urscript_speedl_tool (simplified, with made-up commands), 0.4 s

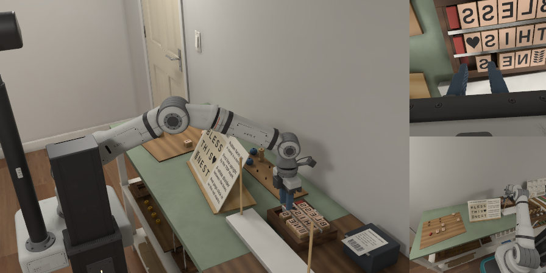R 230 887 1189, 0 100 0, 35 -1 -94, 31. Base. Camera 978, -2 46 89, 100 5 0

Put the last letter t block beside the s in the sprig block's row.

speedl(in_tool([0.083, -0.229, -0.074, 0.01, 0.01, 0.73]), a=5)
rq_move(183)
set_base([0.000, 0.000, 0.000])
